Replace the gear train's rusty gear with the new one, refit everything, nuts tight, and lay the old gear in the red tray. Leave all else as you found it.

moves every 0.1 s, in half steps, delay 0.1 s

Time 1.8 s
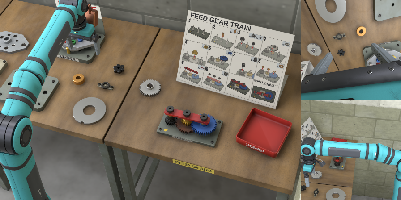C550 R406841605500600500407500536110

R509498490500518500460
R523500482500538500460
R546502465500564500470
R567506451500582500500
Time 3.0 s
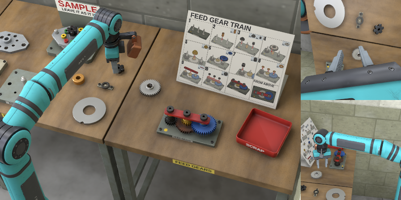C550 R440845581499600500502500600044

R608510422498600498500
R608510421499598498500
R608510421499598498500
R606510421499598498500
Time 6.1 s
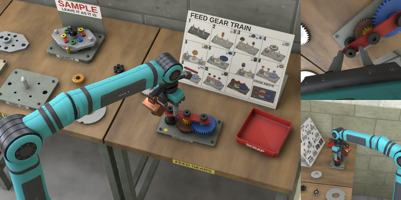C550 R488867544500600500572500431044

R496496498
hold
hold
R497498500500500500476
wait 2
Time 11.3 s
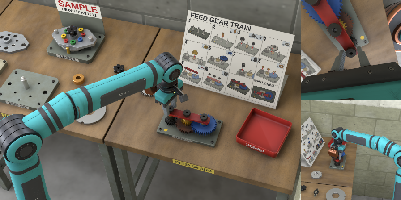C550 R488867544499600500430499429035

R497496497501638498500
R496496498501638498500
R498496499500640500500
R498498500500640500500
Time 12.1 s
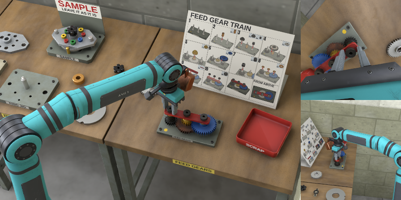C550 R488867544500600501436499577035

R497498498498638499500
R496498499498638499500
R498496500500638500500
R498496500500638500500
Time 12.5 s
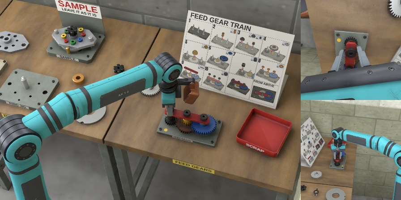C550 R488867544500600500515500599035

R498496499500638500500
R497498499500638500500
R499498498500638500500
R498498499500638500500
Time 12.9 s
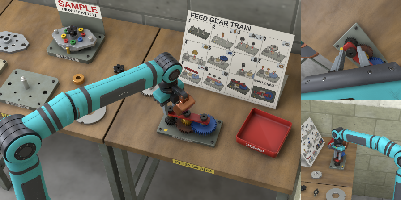C550 R488867544500600500583500555035

R498498499500640500500
R496496499500640500500
R496496500500638500500
R498496498500630500500
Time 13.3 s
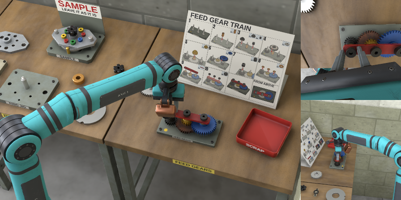C550 R488867544500600500597500475035

R497498499500592500500
hold
hold
R499498499500502500489
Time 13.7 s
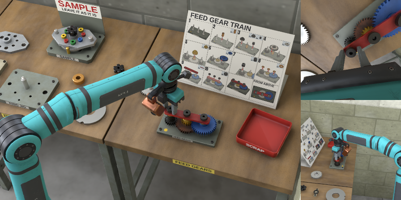C550 R488867544501600500572500431035

hold
hold
hold
hold
hold
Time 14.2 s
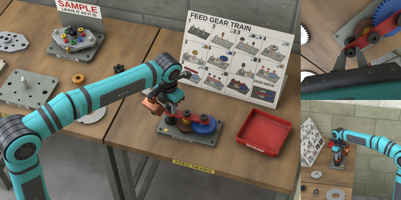C550 R488867544500600500572500431027

R497496500500492500500
R497496500500454500495
R497496500500410500500
R497496500500378500500
R497496499500366500500
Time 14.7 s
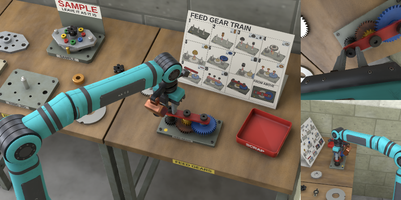C550 R488867544500600500586500449027

R497496499500362500500
R498496498500360500500
R496496500500360500500
R496496499500362500500
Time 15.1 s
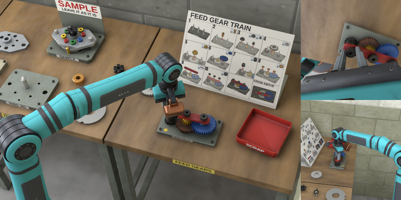C550 R488867544500600500596500529027

R496496500500362500500
R497496500500362500500
R497496500500362500500
R497496499500362500500
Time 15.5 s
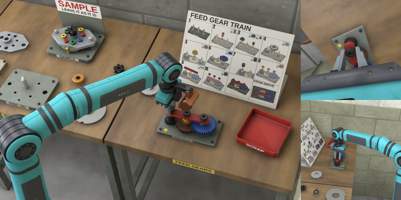C550 R488867544500600500543500590027

R498496499500362500500
R496496500500362500500
R496496499500362500500
R496496498500360500500
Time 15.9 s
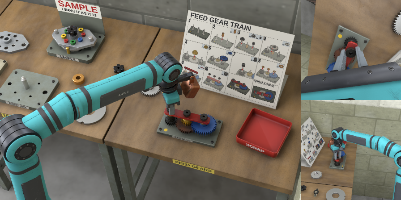C550 R488867544500600500462500592027

R497496501500360500500
R497496500500362500500
R497496499500362500500
R497496499500362500500
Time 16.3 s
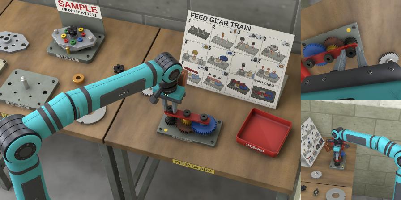C550 R488867544500600500406500533027

R498496498500362500500
R496496500500362500500
R496496499500360500500
R496496500500360500500
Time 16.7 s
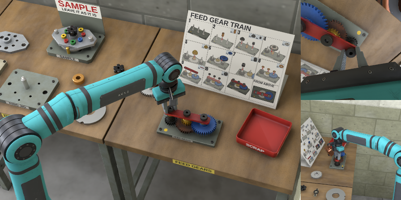C550 R488867544500600500412500452027

R497496500500362500500
R497496500500362500500
R497496499500362500500
R498496499500368500500
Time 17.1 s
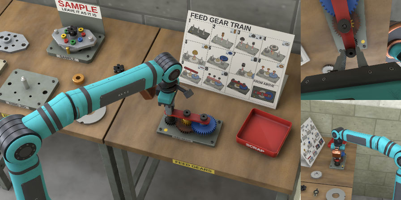C550 R488867544500600500477500403027

R496496500500408500500
R496496499500452500500
hold
hold
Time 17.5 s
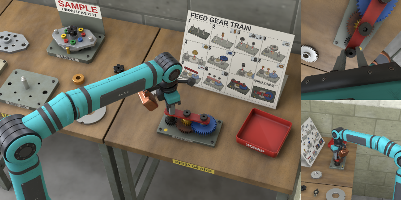C550 R488867544500600500536500407027

hold
R496496498500502500510
R498496499500502500508
hold
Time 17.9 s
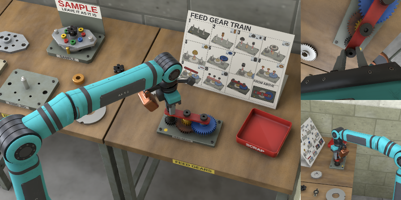C550 R488867544500600500538500407029

hold
R498498499500508500500
R496498499500546500500
R496498499500590500500
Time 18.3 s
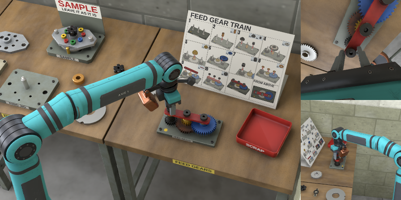C550 R488867544500600500536500407035

R498496499500624500500
R498496500500636500500
R498498500500638500500
R498498499500638500500
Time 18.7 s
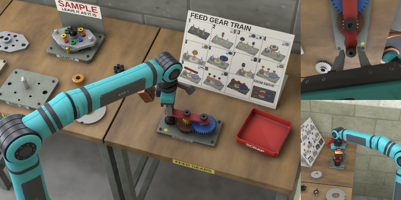C550 R488867544500600500475500403035

R497498499500638500500
R498496497502638499500
R497496497501638498500
R496496498501638498500
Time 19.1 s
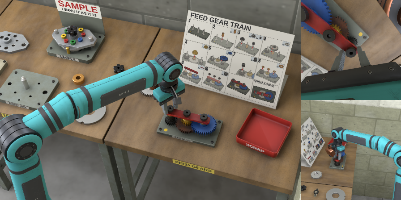C550 R488867544500600500411500454035

R498498499500638500500
R498498500500638500500
R498498500500638500500
R497496499500640500500
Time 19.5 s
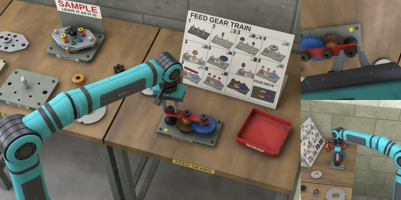C550 R488867544500600500406500535035

R497496499500640500500
R497498497499638499500
R497498498498638499500
R496498499500638500500
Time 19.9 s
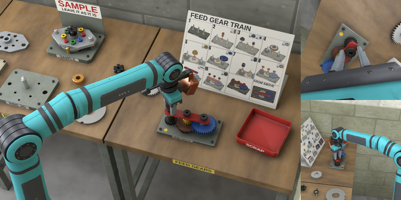C550 R488867544500600500464500593035

R498496500500638500500
R498496500500638500500
R498498501499638498500
R497498499499638498500
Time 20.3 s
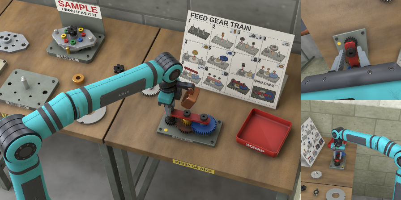C550 R488867544500600500545500590035

R497498500500638500500
R498496499500638500500
R498498499499638502500
R498498499499638502500
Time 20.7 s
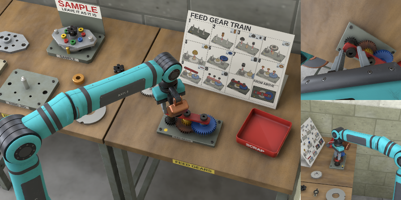C550 R488867544500600500596500527035

R498498500500638500500
R498496498500632500500
R497496499500592500500
R497498499500548500500
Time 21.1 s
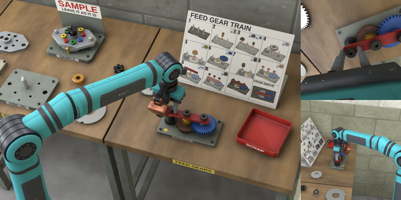C550 R488867544500600500585500447035

R497498500
R496498498500502500488
R497496497
hold
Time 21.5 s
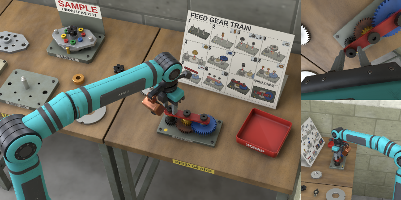C550 R488867544500600500572500431028

R497496500500500500500
R497496500500492500495
R497496500500454500500
R497496500500410500500
R497496500500378500500
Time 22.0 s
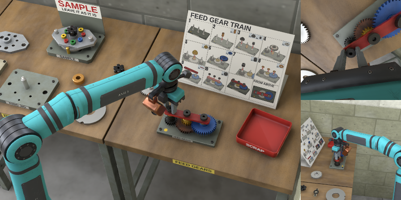C550 R488867544500600500577500437027

R497496499500364500500
R497496499500362500500
R498496498500362500500
R498496498500362500500
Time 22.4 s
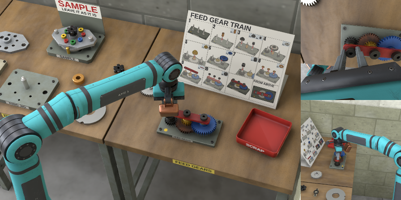C550 R488867544500600500600500508027

R498496499500362500500
R498496499500362500500
R498496499500362500500
R497496500500360500500
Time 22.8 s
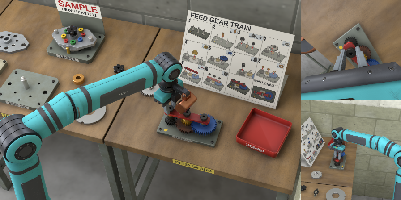C550 R488867544500600500561500579027

R497496499500360500500
R498496500500360500500
R498496500502362500500
R498496500502362500500
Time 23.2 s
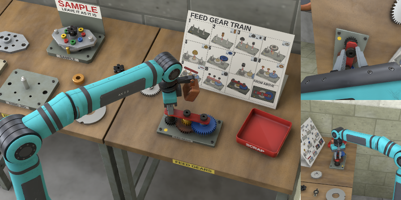C550 R488867544500600500481500598027

R498496499502362501500
R498496499500362500500
R497496500500362500500
R498496501500362500500
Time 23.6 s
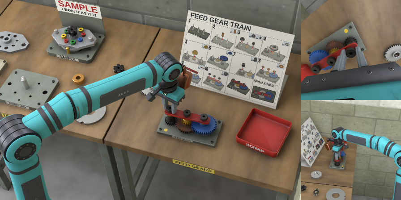C550 R488867544500600500415500552027

R498496501501362502500
R498496500500360502500
R498496500502360500500
R498496501502362501500
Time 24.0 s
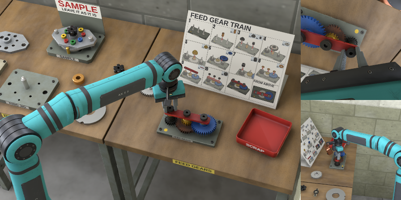C550 R488867544500600500404500472027

R497496501500362500500
R497496500500362500500
R497496500500362500500
R497496499500362500500
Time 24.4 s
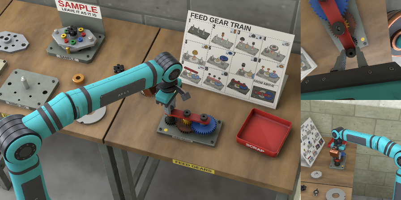C550 R488866544500600500457500410027

R496496499500368500500
R496496500500408500500
R496496499500452500500
hold
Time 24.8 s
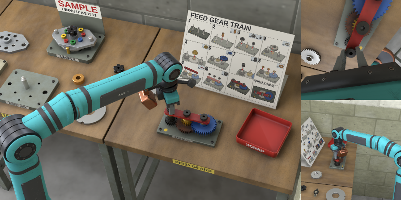C550 R488866544500600500531500405027

hold
hold
R496496498500500500510
R496496498500502500508
